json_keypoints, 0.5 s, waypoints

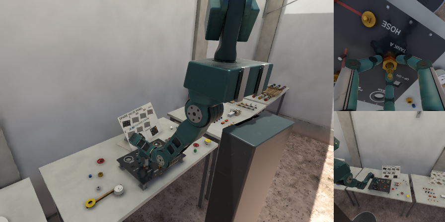R 507 -6 80, -1 0 -100, -12 99 1, 36, tips 0 -27 152, 23 13 152, -23 13 152. Base. Camera -294 442 899, 73 -55 -42, -59 -81 4
{"arm": {"points": [508.4, -6.9, 200.5, 510.8, -34.2, 80.3, 504.1, 21.6, 80.6], "thumb": [0.0, -26.6, 152.1], "index": [22.8, 13.1, 152.1], "middle": [-22.8, 13.2, 151.9]}, "base": [0.0, 0.0, 0.000]}

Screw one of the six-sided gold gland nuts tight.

{"arm": {"points": [506.8, -6.4, 200.6, 528.8, -18.9, 80.6, 484.8, 6.4, 80.7], "thumb": [0.0, -23.3, 152.0], "index": [20.6, 11.7, 152.1], "middle": [-20.1, 11.3, 152.0]}}
